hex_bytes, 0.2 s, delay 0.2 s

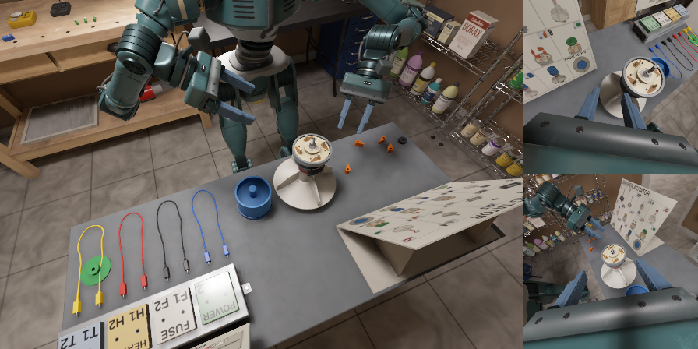R -40 324 396, 83 56 2, 2 0 -100, 88. L 218 447 440, -28 73 -62, -91 -1 40, 39. Base. Camera 676, -3 83 55, 100 3 0

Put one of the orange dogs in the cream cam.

80080080080080080032C65A64C7E388B7E5762A5A800800800
